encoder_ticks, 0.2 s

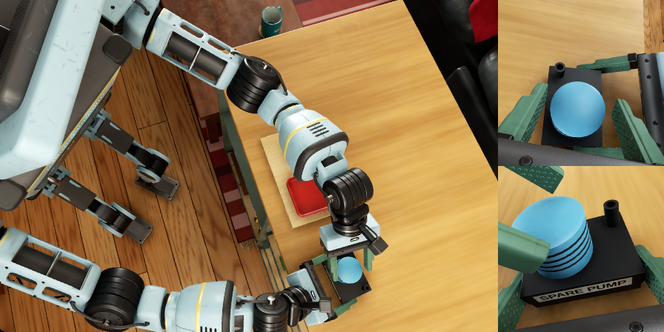R joints 87 0 -43 42 -107 41 -43, 753 36 20, 52 71 -49, 80 -60 -2, 100. L joints 96 10 -48 54 -119 64 -16, 753 57 88, 48 -49 -73, -70 -71 1, 66. Torso joints 407. Camera 564 -84 972, -12 25 -96, 87 49 2
3033,2051,1563,2523,834,2517,1562,100,3137,2165,1505,2660,697,2772,1868,66,407

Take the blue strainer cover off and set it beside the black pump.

3032,2051,1564,2523,834,2516,1562,85,3121,2161,1501,2647,697,2749,1854,66,407
